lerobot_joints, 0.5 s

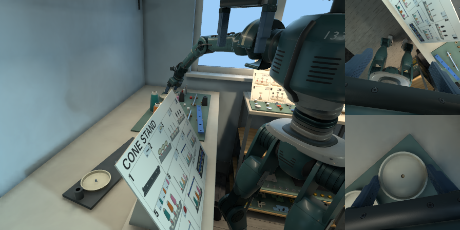R joints 53 86 -148 36 30 27 -44, 101 -883 850, 18 -46 -87, -92 -40 2, 89. L joints 127 14 -89 93 -53 97 -98, 352 -9 1257, 0 0 -100, 0 -100 0, 110. Torso joints 456. Base. Camera 689 350 1295, -40 -81 -42, -90 43 3
{"right_j1.pos": 52.9, "right_j2.pos": 86.3, "right_j3.pos": -147.9, "right_j4.pos": 35.5, "right_j5.pos": 30.4, "right_j6.pos": 26.7, "right_j7.pos": -43.8, "right_grip.pos": 81, "left_j1.pos": 127.0, "left_j2.pos": 13.5, "left_j3.pos": -89.0, "left_j4.pos": 92.6, "left_j5.pos": -53.4, "left_j6.pos": 97.3, "left_j7.pos": -98.1, "left_grip.pos": 100, "t1.pos": 455.6, "forward.pos": 0.0, "left.pos": 0.0, "turn_left.pos": 0.0}

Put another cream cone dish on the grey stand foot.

{"right_j1.pos": 56.8, "right_j2.pos": 100.2, "right_j3.pos": -118.9, "right_j4.pos": 47.5, "right_j5.pos": -26.3, "right_j6.pos": 25.5, "right_j7.pos": -16.8, "right_grip.pos": 76, "left_j1.pos": 127.0, "left_j2.pos": 13.6, "left_j3.pos": -89.0, "left_j4.pos": 92.6, "left_j5.pos": -53.4, "left_j6.pos": 97.3, "left_j7.pos": -98.2, "left_grip.pos": 100, "t1.pos": 455.6, "forward.pos": 0.0, "left.pos": 0.0, "turn_left.pos": 0.0}
